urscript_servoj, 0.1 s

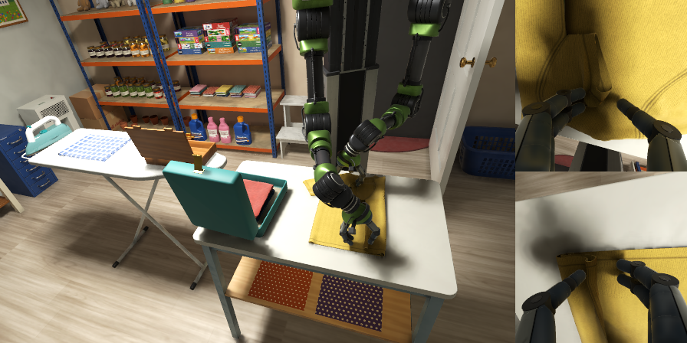R joints 10 21 71 48 -79 102, 634 -213 35, 8 15 -98, -43 -88 -17, 44, tips 0 -31 146, 12 30 147, -12 30 146. L joints -50 4 97 29 -81 122, 330 -137 32, 4 9 -100, -31 -95 -9, 44, tips 0 31 145, 12 -30 147, -12 -30 147. Torso joints 665. Base. Camera 1285 -537 846, -81 2 -58, 11 99 -12
servoj([0.1740, 0.3602, 1.2466, 0.8458, -1.3751, 1.7793]) # right
rq_move(166) # right
set_thumb([0.000, -0.031, 0.146]) # right
set_index([0.012, 0.030, 0.147]) # right
set_middle([-0.012, 0.030, 0.146]) # right
servoj([-0.8728, 0.0612, 1.6947, 0.5021, -1.4167, 2.1288]) # left
rq_move(165) # left
set_thumb([0.000, 0.031, 0.145]) # left
set_index([0.012, -0.030, 0.147]) # left
set_middle([-0.012, -0.030, 0.147]) # left
set_torso([0.665])
set_base([0.000, 0.000, 0.0000])

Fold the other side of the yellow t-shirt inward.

servoj([0.1621, 0.3656, 1.2582, 0.7616, -1.3975, 1.8157]) # right
rq_move(167) # right
set_middle([-0.012, 0.031, 0.147]) # right
servoj([-0.8788, 0.0636, 1.6874, 0.5332, -1.3941, 2.1296]) # left
rq_move(166) # left
set_thumb([0.000, 0.032, 0.146]) # left
set_middle([-0.012, -0.031, 0.147]) # left
